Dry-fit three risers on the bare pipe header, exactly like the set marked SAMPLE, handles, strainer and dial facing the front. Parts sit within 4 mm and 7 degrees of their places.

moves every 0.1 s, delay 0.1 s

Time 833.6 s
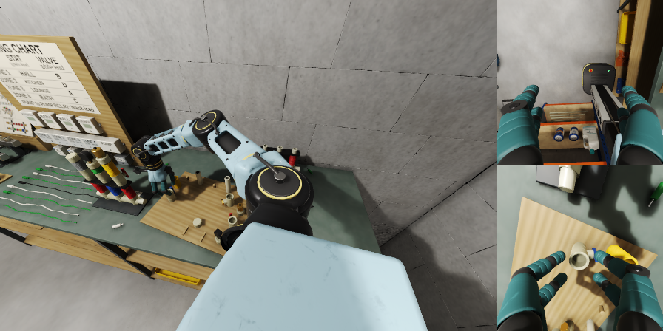C543 R409643367500600500495500600040t519472631i519528631m481528631r481472631e478560346 L424567182500600500527500596112t519566631i519434631m481434631r481566631e446540114 E426543

hold
R502507499500498500500t500505500i500495500m500495500r500505500
R502514498500497500500
R502520498t500505500m500495500
R502519498t500502500i500497500r500503500
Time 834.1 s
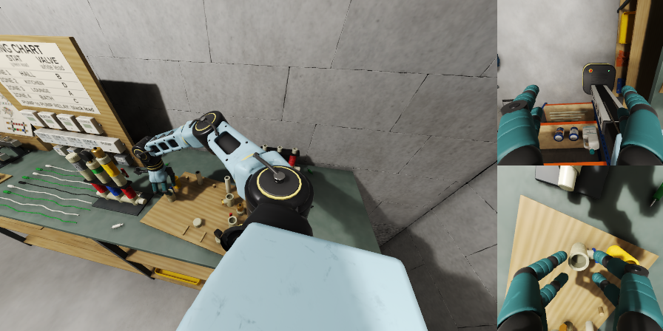C543 R410645367501600500493500600033t518476631i519525631m481525631r481475631e477561346 L424567182500600500527500596112t519566631i519434631m481434631r481566631e446540114 E426543

R502513499t500505499i500492498m500491498r500508498
Rt500502499i500497499m500496499r500503499
Rt500500501i500500501m500501500r500500501
R501500499t500503501i500498501m500497501r500502501
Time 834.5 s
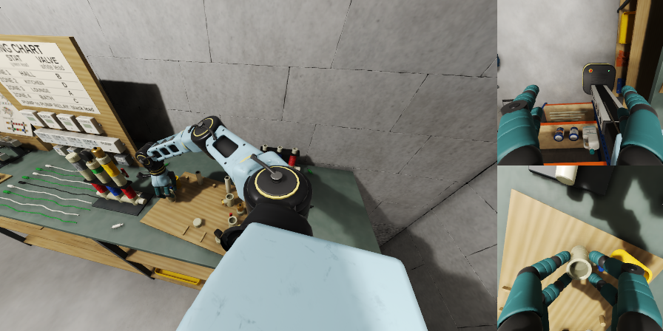C543 R410651367501600500492501600023t518480630i519519630m481519630r481481630e476564345 L424567182500600500527500596112t519566631i519434631m481434631r481566631e446540114 E426543

Rm500497501
Rt500505500i500496500r500504500
Rt500506500i500496500m500495500r500505500
Rt500506500i500496500m500495500
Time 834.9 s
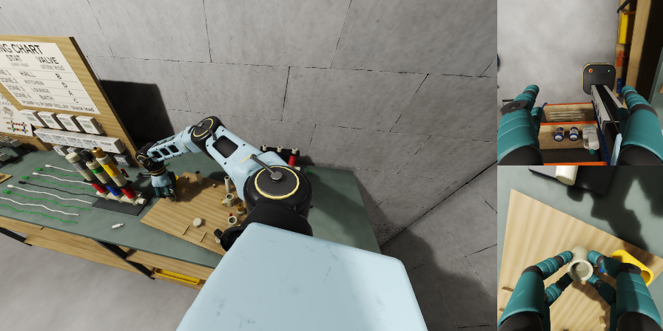C543 R410651367501600500492500600018t518483631i519517631m481516631r481483631e476564345 L424567182500600500527500596112t519566631i519434631m481434631r481566631e446540114 E426543

Rt500501500i500495500m500495500r500505500
Ri500501500m500501500r500505500
Rt500505498i500494498m500494498r500505498
Rt500510496i500489496m500488495r500510496
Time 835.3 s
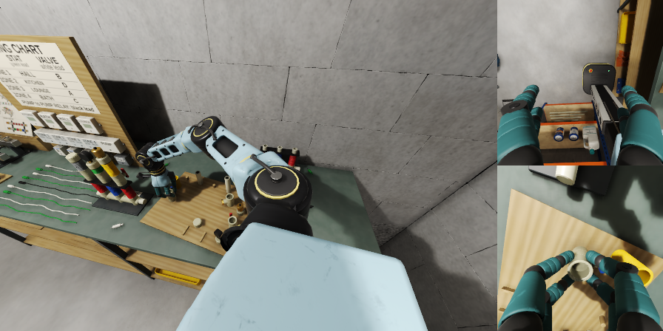C543 R410651367501600500492500600015t519485632i519516631m481515632r481486632e476564345 L424567182500600500527500596112t519566631i519434631m481434631r481566631e446540114 E426543

Ri500488495m500486494r500510495
R501497500
R501488500m500488495
R501476500m500489496
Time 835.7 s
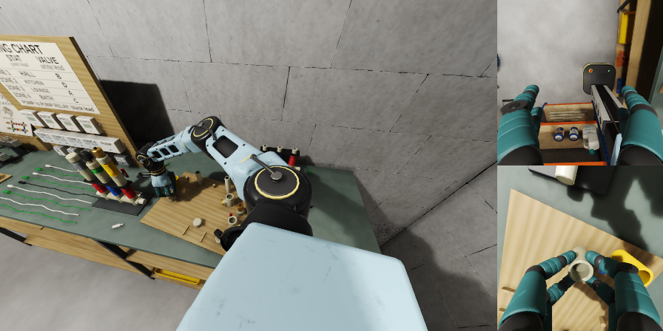C543 R410650367501600500492500600011t519487631i519515631m481513631r481487630e476564345 L424567182500600500527500596112t519566631i519434631m481434631r481566631e446540114 E426543

R501469499
R501468499
R501477499t499508497i500488495m500487495r500511496
Rt499509497i500486494m500486494r500512495
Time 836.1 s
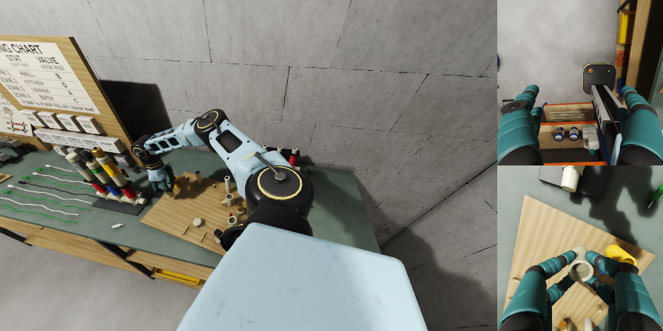C543 R410641367500600500492500600011t519487631i519515631m481513631r481487630e478560347 L424567182500600500527500596112t519566631i519434631m481434631r481566631e446540114 E426543

Rt499510496i500484493m500484493r500514494
hold
Ri500485494m500485493
hold
R509497502500504500500
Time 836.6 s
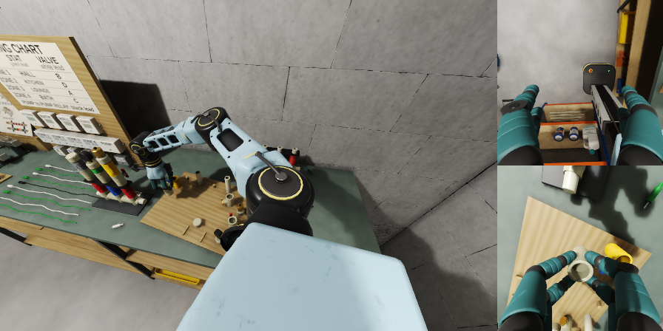C543 R410640367501600500492500600010t519488631i519514630m481512631r481487630e479558347 L424567182500600500527500596112t519566631i519434631m481434631r481566631e446540114 E426543

R522493506500513500500
R538488512500524500500
R551485517500533500500
R560483520500538500500e558489517
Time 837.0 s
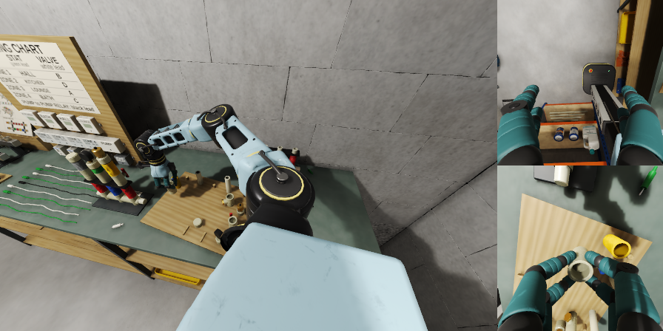C543 R415638369500600500504500600010t519488631i519514630m481512630r481487630e486557350 L424567182500600500527500596112t519566631i519434631m481434631r481566631e446540114 E426543

R563483521500541500500
R563482520500542500500
R561483520500542499500
R560483520500541499500
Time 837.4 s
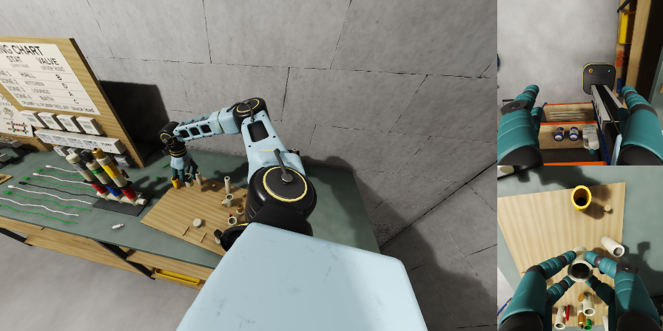C543 R435633375499600500548500588010t519488631i519514630m481512630r481487630e505555355 L424568182500600500527500596112t519566631i519434631m481434631r481566631e446541114 E426543

R561483520499541499500
R562482520499542499500e553511490
R563482520500542499500e550513488
R562483520500542499500e545515486
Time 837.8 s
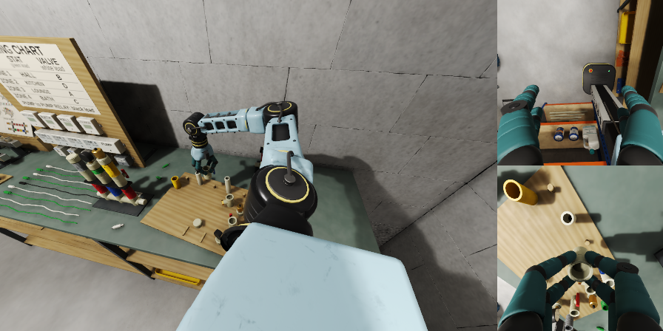C543 R455627382500600500583501555010t519488631i519514630m481512630r481487630e525557354 L424568182500600500527500596112t519566631i519434631m481434631r481566631e446541114 E426543

R561484520500541499500e541514484
R561484520500542499500
R562484520499542499500
R563484521500542499500
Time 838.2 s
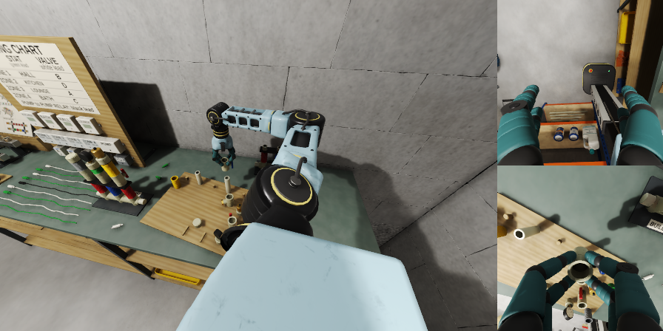C543 R475622389499600500599501510010t519488631i519514630m481512630r481487630e540561348 L424567182500600500527500596112t519566631i519434631m481434631r481566631e445540114 E426543

R565484521500541499500
R565483521500541498500e523506484
R564483521500542498500e519505486
R563483521500542499500e515505488
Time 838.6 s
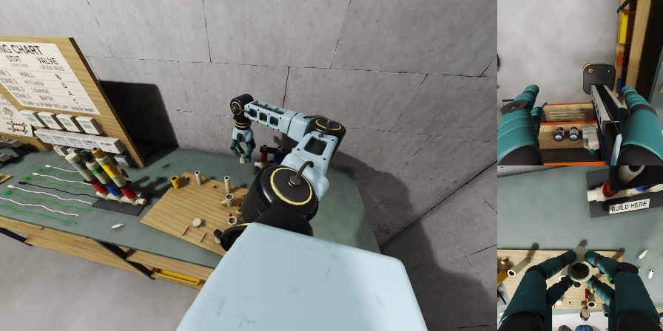C543 R496616397499600499593500463010t519488631i519514630m481512630r481487630e550563342 L424567182500600500527500596112t519566631i519434631m481434631r481566631e445540114 E426543

R562484521500542499500e512502490
R562484520500541499500e509500493
R562484520500541499500e507498494
R562484520500542499500e503496499
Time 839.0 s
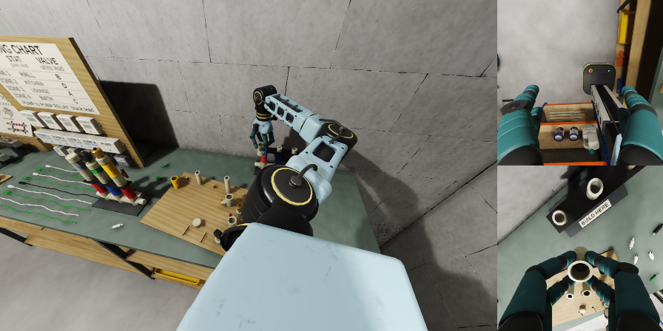C543 R516611404499600499565500424010t519488631i519514630m481512630r481487630e554565338 L424567182500600500527500596112t519566631i519434631m481434631r481566631e445540114 E426543

R562483520500542499500e499494503
R562484520500542498500
R562485520500541498500
R554492517500536498500
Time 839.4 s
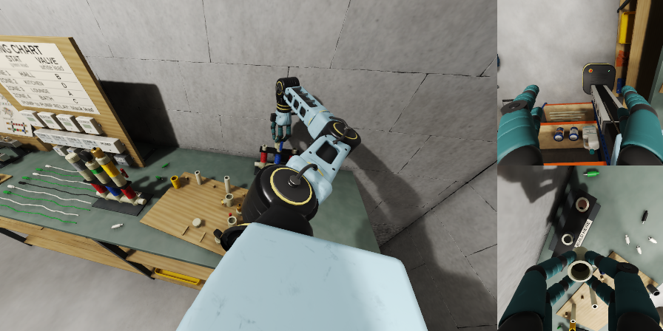C543 R537606411499600499522499402010t519488631i519514630m481512630r481487630e555563338 L424567182500600500527500596112t519566631i519434631m481434631r481566631e445540114 E426543

R541504513500528499500
R526510508501518499500
R513508504501509499500
R506503501
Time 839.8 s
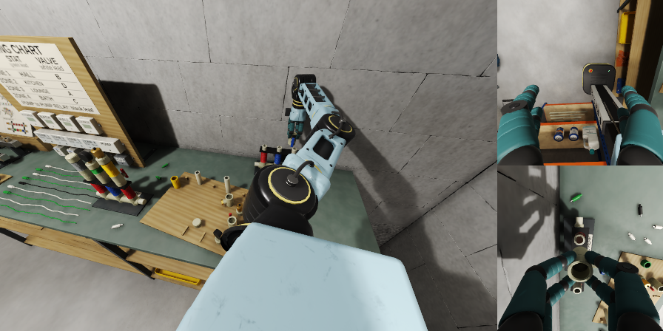C543 R552606416499600498486498401010t519488631i519514630m481512630r481487630e551560341 L424567182500600500527500596112t519566631i519434631m481434631r481566631e445540114 E426543

hold
hold
hold
hold
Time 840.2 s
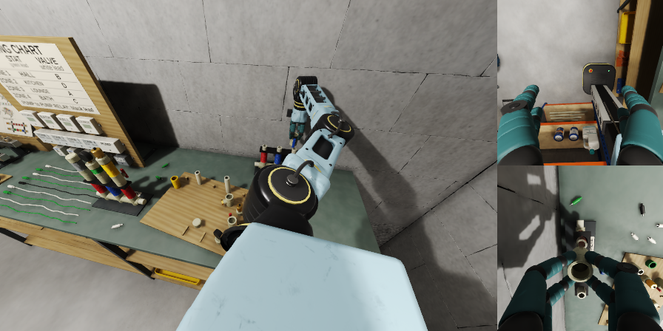C543 R554607417500600499483499401010t519488631i519514630m481512630r481487630e551560341 L424567182500600500527500596112t519566631i519434631m481434631r481566631e445540114 E426543

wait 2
R498499498
hold
Ri501484494m501486494r501514494
hold
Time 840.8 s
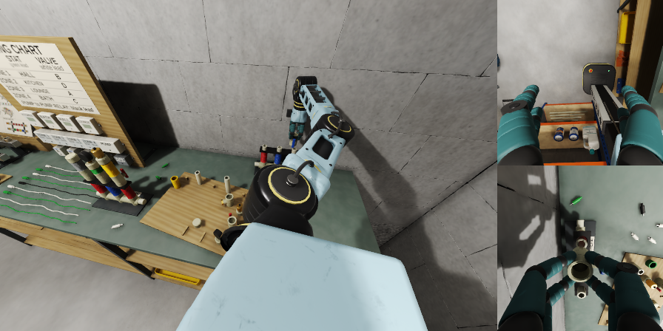C543 R553607417500600499483499401010t519488631i519514630m481512630r481487630e551560341 L424567182500600500527500596112t519566631i519434631m481434631r481566631e445540114 E426543

hold
hold
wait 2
R506503495500498500500
R511507493501497500500
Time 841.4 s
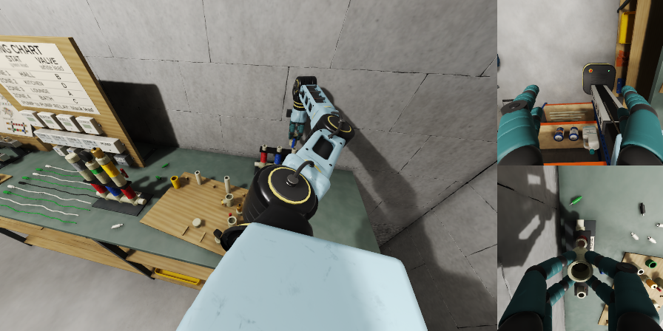C543 R553607417500600499483499401010t519488631i519514631m481512630r481487630e551560341 L424567182500600500527500596112t519566631i519434631m481434631r481566631e445540114 E426543

R512509493t499509497i501484493m501486494r501514494
R508509496
R504509497
R500510499
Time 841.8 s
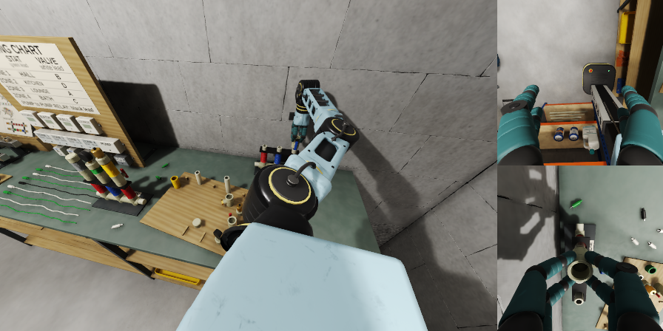C543 R556610415500600500486500401011t519487631i519514631m481512630r481487630e554562339 L424567182500600500527500596112t519566631i519434631m481434631r481566631e445540114 E426543

R500510499
R500511499e499507499
R500513498e499509499
R500514498
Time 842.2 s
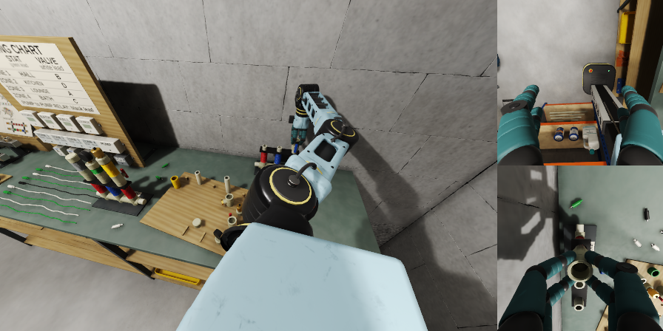C543 R557614415500600500486500401011t519487631i519514631m481512630r481487630e554563339 L424567182500600500527500596112t519566631i519434631m481434631r481566631e445540114 E426543

R500510498
R500505499
hold
hold
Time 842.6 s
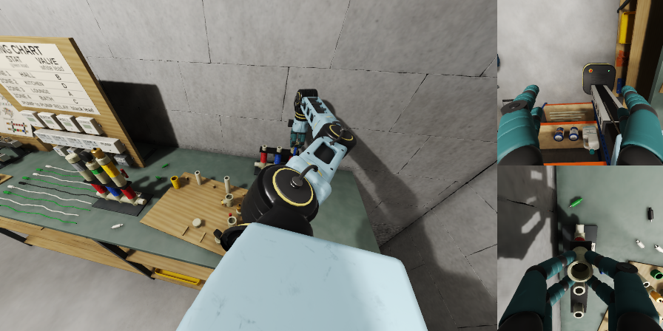C543 R557618415500600500486500401010t519487631i519514631m481512630r481487630e553565339 L424567182500600500527500596112t519566631i519434631m481434631r481566631e445540114 E426543

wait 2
R501501499t500505498i501492497m501493497r501507497
Rt500499500i500501500m500500501r500499500
Rt500498500i500502500m500502500r500498500
Rt500496500i500504500m500504500r500496500
Rt500492500i500507500m500507500r500493500
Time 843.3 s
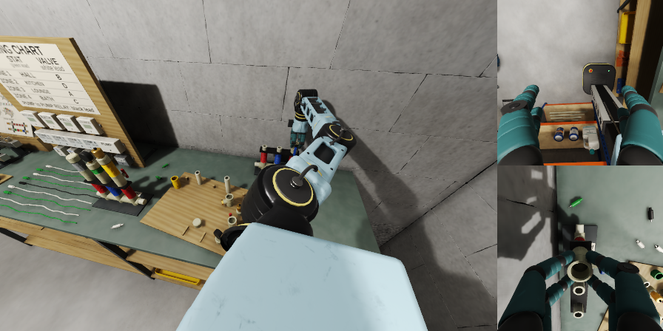C543 R557618415500600500486500401014t519486631i519516631m481514631r481486631e553565339 L424567182500600500527500596112t519566631i519434631m481434631r481566631e445540115 E426543

Rt499492500i500508500m500508500r500492500
Rt499495500i500504500r500495500
Rt500499500i500501500m500503500
hold
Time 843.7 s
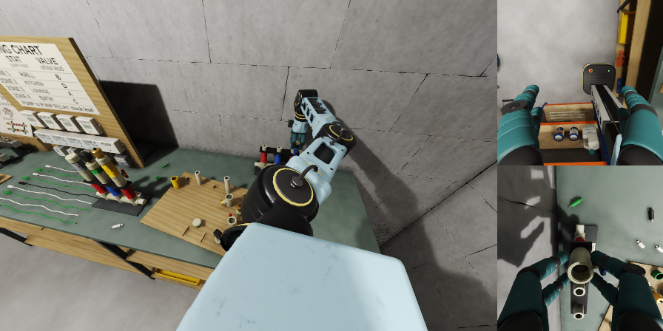C543 R557618415500600500486500401029t518478631i519523631m481522631r481478631e553565339 L424567182500600500527500596112t519566631i519434631m481434631r481566631e445540114 E426543

Rt500501500
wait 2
R500490499t500496500i500504500m500504500r500496500
R500481499
R500475499t500496500
R499476499
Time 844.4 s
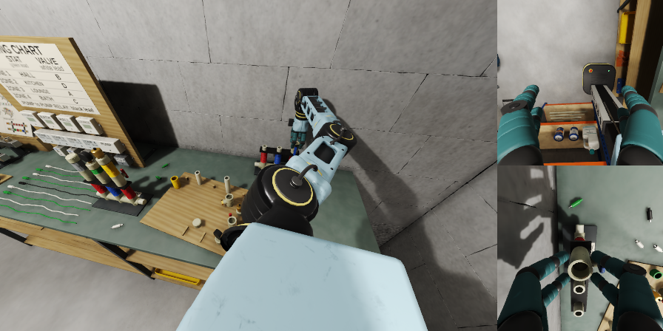C543 R557616415500600500486500401032t518476631i519524631m481524631r481476631e554564339 L424567182500600500527500596112t519566631i519434631m481434631r481566631e445540114 E426543

R499483499
hold
R500496499
hold
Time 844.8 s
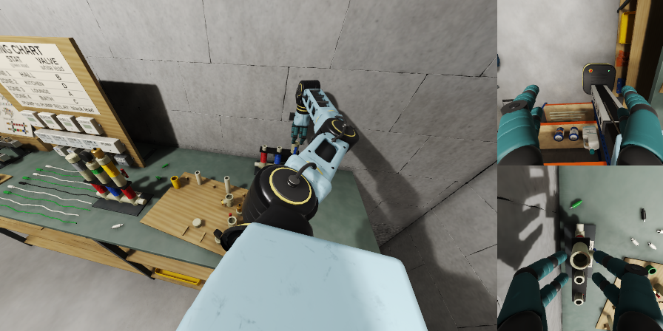C543 R557610415500600500486500401036t518474631i519526631m481526631r481474631e554562339 L424567182500600500527500596112t519566631i519434631m481434631r481566631e445540114 E426543

hold
hold
R487499494500504500500t500498500i500502500m500502500r500498500
R472500490500509500500
R455503484500515500500m500502500e509514489
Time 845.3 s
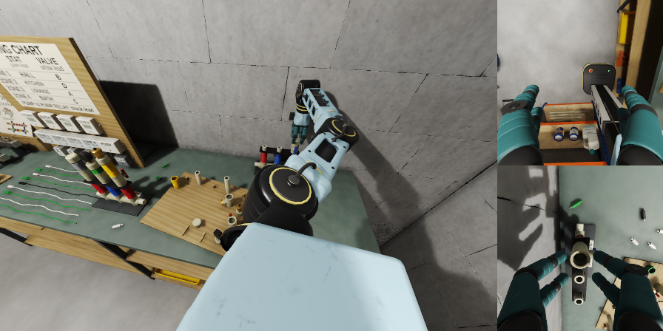C543 R556610415500600500485500401036t518474631i519526631m481526631r481474631e554562339 L424567182500600500527500596112t519566631i519434631m481434631r481566631e445540114 E426543

R445507480500518500500e507516491
R440512477500521501500e505517492
R438515475500522501500e503515493
R439518472499522501500e501513495
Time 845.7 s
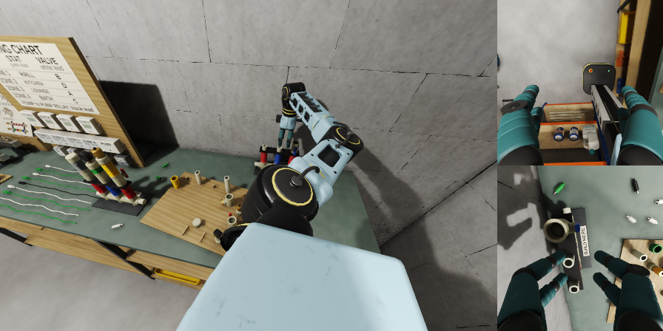C543 R539611409501600500467501406039t518472631i519528631m481528631r481472631e557566336 L424567182500600500527500596112t519566631i519434631m481434631r481566631e445540114 E426543

R441520469499522501500e499514497
R443521466499522501500e499513497
R445522464500522501500e498512498
R446521461500522501500e497511499
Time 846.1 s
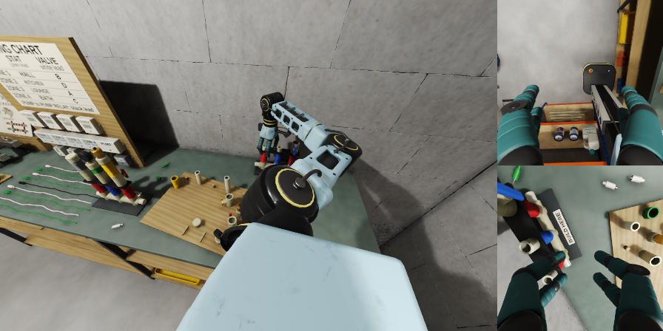C543 R519618400501600500444501417040t518472631i519528631m481528631r481472631e557571334 L424567182500600500527500596112t519566631i519434631m481434631r481566631e445540114 E426543

R448520459499523501500e496510500
R450519456499523501500e495509501
R452520454499523501500e494508502
R454520452500522501500e494508502
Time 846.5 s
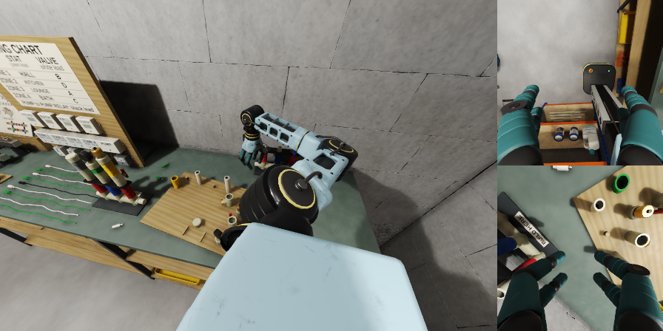C543 R502625387501600500424501435040t518472631i519528631m481528631r481472631e556574334 L424567182500600500527500596112t519566631i519434631m481434631r481566631e445540114 E426543

R456521450500521501500e493506504
R459523449500521501500e491505506
R463526451499520501500e489504508
R472529462499515501500e489503508
